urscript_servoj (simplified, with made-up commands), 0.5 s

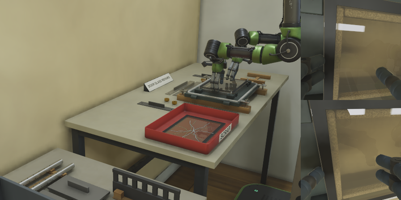R joints -29 -16 110 -28 -97 -64, 360 -103 89, 15 23 -96, -9 97 22, 70, tips 0 -45 146, 12 43 147, -12 42 147. L joints -1 -15 104 53 -88 91, 363 95 91, 0 -22 -97, 1 -97 22, 70, tips 0 44 145, 12 -43 146, -12 -43 146. Torso joints 815. Base. Camera -204 1729 578, 48 -81 -32, -86 -52 2
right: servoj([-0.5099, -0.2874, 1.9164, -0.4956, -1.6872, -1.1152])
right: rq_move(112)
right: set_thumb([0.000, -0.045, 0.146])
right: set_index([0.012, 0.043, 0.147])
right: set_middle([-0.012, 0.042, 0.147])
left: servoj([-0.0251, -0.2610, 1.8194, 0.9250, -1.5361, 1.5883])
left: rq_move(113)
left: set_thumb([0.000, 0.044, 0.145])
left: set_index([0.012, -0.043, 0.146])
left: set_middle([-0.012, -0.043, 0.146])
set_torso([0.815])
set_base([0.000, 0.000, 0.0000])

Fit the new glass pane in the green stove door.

right: servoj([-0.5189, -0.2804, 1.8962, -0.4808, -1.6650, -1.1005])
right: rq_move(143)
right: set_thumb([0.000, -0.014, 0.140])
right: set_middle([-0.012, 0.043, 0.147])
left: servoj([-0.0362, -0.2580, 1.7956, 0.9405, -1.5155, 1.5754])
left: rq_move(144)
left: set_index([0.012, -0.017, 0.142])
left: set_middle([-0.012, -0.018, 0.143])
set_base([0.000, 0.000, -0.0002])
